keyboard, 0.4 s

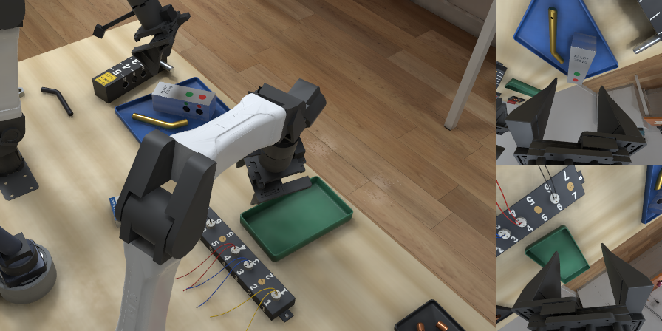R 30 761 687, -3 93 37, -36 -36 86, 74. L -170 750 1039, 44 89 -13, 26 1 97, 74. Camera 881, 3 72 69, 100 -4 0

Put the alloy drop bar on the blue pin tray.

esc
